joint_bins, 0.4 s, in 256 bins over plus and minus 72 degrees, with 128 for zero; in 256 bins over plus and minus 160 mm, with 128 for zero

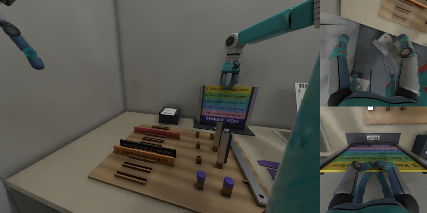R joints 0 106 -14 66 111 -82 -9, 301 -737 231, 1 0 -100, 95 -31 1, 6, tips 0 -10 122, 10 0 123, 0 9 122, -9 0 122. L joints 101 27 -65 87 -78 100 -8, 418 7 325, 0 0 -100, 0 -100 0, 126, tips 0 73 123, 73 0 123, 0 -73 123, -73 0 123. Torso joints 452. Base. Head -46 17. Camera 141 -66 311, 67 -69 -30, -72 -70 0

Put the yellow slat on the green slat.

119 125 144 128 122 123 129 0 128 118 133 144 128 138 127 143 137 113 128 137 128 128 128 129 128 128 128 255 128 128 128 128 128 128 128 128 128 128 128 128 129 128 128 128 128 128
